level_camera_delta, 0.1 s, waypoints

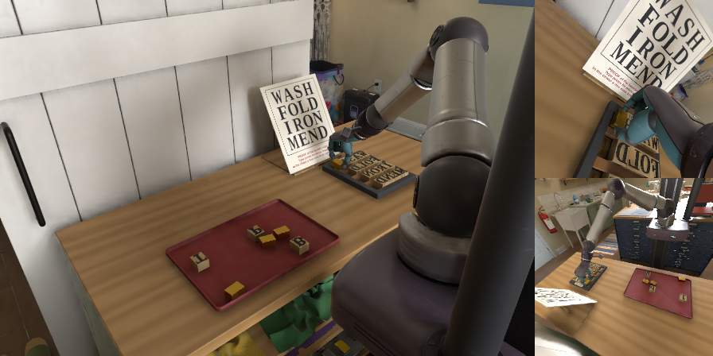R 206 593 1149, -4 99 12, -60 -12 79, 19, tips 14 23 124, 15 68 125, 7 45 62, -10 43 56, -22 42 51. Base. Camera 636, -2 49 87, 100 3 0

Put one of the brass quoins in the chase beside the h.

R500504498497500498485t501515496i502486497m500499501r500499500l500500500 B500500500
